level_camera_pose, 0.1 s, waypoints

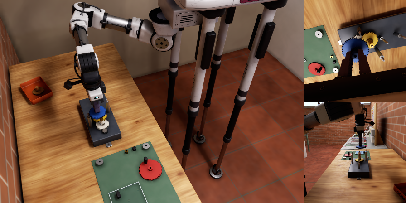R -214 828 751, 0 100 -1, -39 1 92, 15. Base. Camera 1850, 1 73 69, 100 -1 0
R446707438500600499461501592015 B500500500

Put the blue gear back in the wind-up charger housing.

R440708455499600499461500592000
